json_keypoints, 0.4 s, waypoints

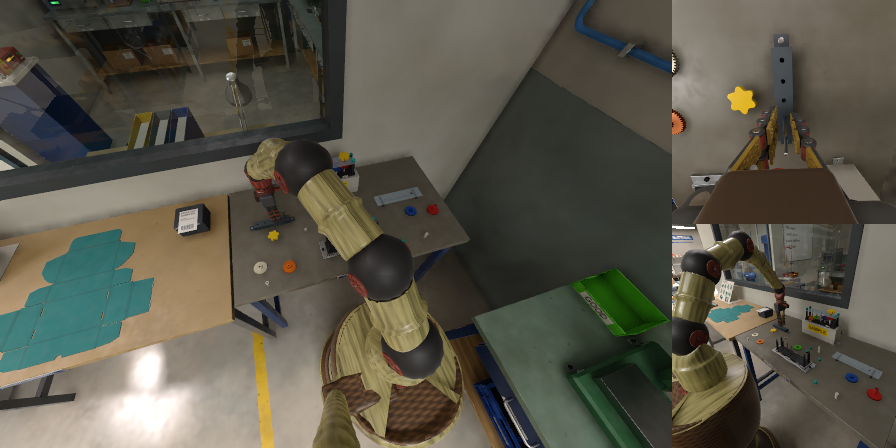R 676 254 61, -1 0 -100, 100 -3 -1, 20. Base. Camera 46 174 891, 51 -17 -84, -31 -95 0
{"arm": {"points": [676.2, 254.5, 181.0, 655.6, 254.7, 61.1, 695.6, 253.3, 60.9]}, "base": [0.0, 0.0, 0.000]}

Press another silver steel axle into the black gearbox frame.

{"arm": {"points": [675.1, 255.3, 181.8, 665.7, 255.0, 61.7, 685.7, 254.3, 61.8]}, "base": [0.2, 0.1, 0.000]}
